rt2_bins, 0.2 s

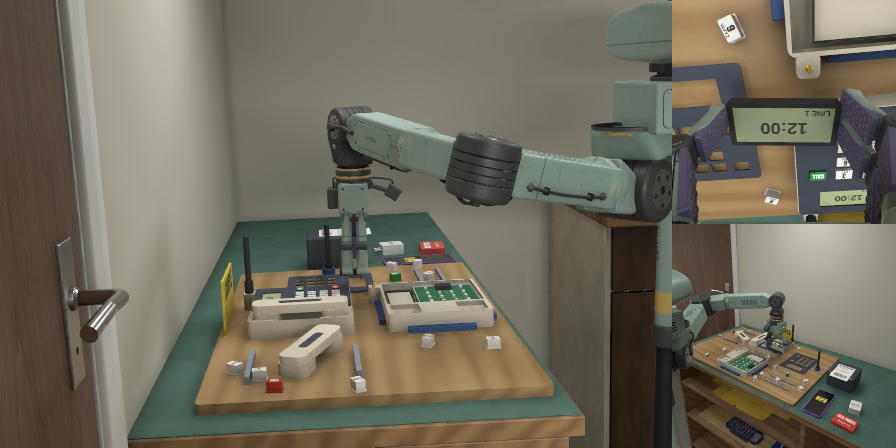R 690 -108 87, 1 0 -100, 9 100 0, 89. Base. Camera 745 1412 436, -1 -98 -18, -100 2 -5

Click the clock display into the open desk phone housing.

0 97 159 127 127 128 138 85 128 128 128
